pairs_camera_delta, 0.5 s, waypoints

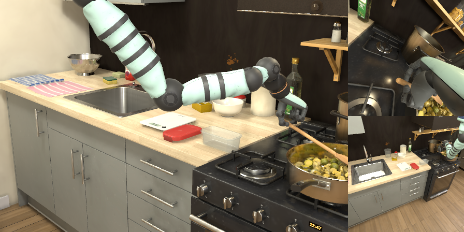R 388 37 1462, -1 95 30, 93 -11 35, 0, tips 15 35 107, 22 54 109, 5 45 62, -12 43 55, -28 40 51. Base. Camera 1530, 0 -96 -30

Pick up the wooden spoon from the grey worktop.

position x=+1 y=+17 z=+5 rotation rx=+1.2 ry=-0.3 rz=+0.5 thumb thumb_x=+6 thumb_y=+23 thumb_z=-12 index index_x=-1 index_y=-23 index_z=-21 ring ring_x=+0 ring_y=-1 ring_z=+1 little little_x=+0 little_y=+0 little_z=+0 | base forward=+0 left=+0 turn_left=+0.0
